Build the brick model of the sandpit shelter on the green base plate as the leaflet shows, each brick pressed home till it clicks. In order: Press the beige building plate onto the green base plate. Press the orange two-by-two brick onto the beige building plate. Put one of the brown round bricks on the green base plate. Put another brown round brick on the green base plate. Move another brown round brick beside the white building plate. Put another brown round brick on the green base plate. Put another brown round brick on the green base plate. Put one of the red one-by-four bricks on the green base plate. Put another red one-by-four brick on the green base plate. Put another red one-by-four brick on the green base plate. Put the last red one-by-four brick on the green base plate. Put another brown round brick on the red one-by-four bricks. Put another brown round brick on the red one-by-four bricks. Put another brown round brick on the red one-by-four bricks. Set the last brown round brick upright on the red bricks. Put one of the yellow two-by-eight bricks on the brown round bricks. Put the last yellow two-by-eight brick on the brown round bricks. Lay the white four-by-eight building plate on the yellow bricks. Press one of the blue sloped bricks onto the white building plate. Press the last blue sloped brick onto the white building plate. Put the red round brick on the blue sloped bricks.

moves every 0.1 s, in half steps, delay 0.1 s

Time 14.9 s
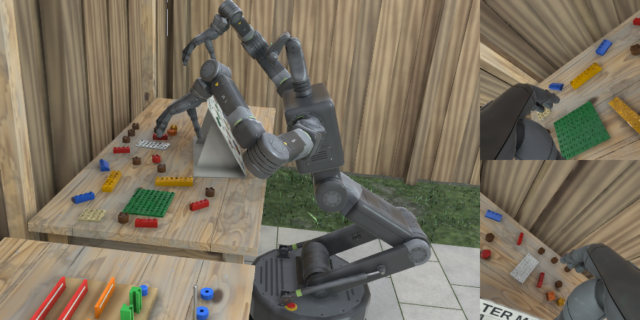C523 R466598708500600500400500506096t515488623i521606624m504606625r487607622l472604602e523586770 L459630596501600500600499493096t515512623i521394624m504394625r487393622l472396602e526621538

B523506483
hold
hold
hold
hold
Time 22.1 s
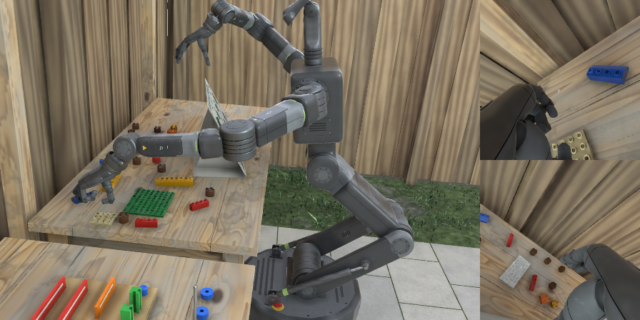C523 R461597712500600500400500510096t515488623i521606624m504606625r487607622l472604602e526569775 L405675557499600500600501505024t516480607i517426607m506456575r490460566l478461560e507616548

L510490501499462498500
L509490499500460500500
L509492499501460502500
L507492500500460500500
L508494502500460500500
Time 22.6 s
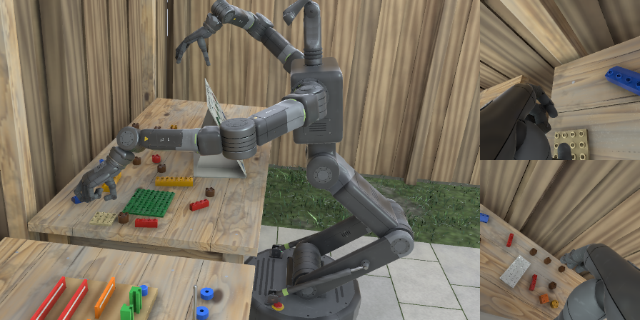C523 R461598712500600500400500510096t515488623i521606624m504606625r487607622l472604602e526569775 L407674556500600500593500537024t516480607i517426607m506456575r490460566l478461560e507614548

L508494502500458500500
L510496501500460500500
L509496499500460500500
L509496499500460500500e479496519
L507498500500458500500
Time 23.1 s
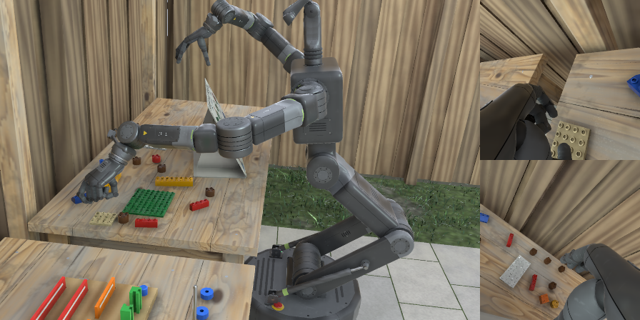C523 R461598712500600500400500510096t515488623i521606624m504606625r487607622l472604602e526569775 L409674556500600500575500566024t516480607i517426607m506456575r490460566l478461560e505614550

L509498499500458500500
L510502501499460498500
L510500501499460498500
L508502502500460500500
L509502499500460500500
